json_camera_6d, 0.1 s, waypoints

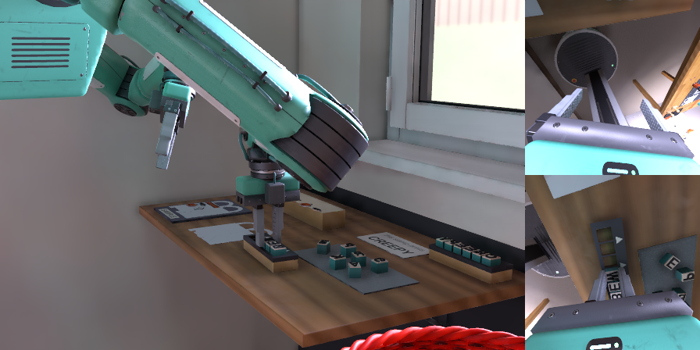R 11 120 1213, 2 98 20, 93 -9 35, 23. L -180 -35 1156, -20 95 -22, 16 -19 -97, 110. Camera 393, -1 -98 -19
{"right": {"position": [0.011, 0.120, 1.213], "rotation": [-0.362, -0.182, 0.914, 0.932, -0.088, 0.352], "gripper": 0.023}, "left": {"position": [-0.180, -0.035, 1.156], "rotation": [0.967, 0.229, 0.110, 0.156, -0.189, -0.969], "gripper": 0.110}}

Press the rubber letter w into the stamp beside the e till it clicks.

{"right": {"position": [0.010, 0.120, 1.212], "rotation": [-0.349, -0.183, 0.919, 0.937, -0.081, 0.340], "gripper": 0.000}, "left": {"position": [-0.180, -0.035, 1.156], "rotation": [0.967, 0.229, 0.110, 0.155, -0.189, -0.970], "gripper": 0.110}}
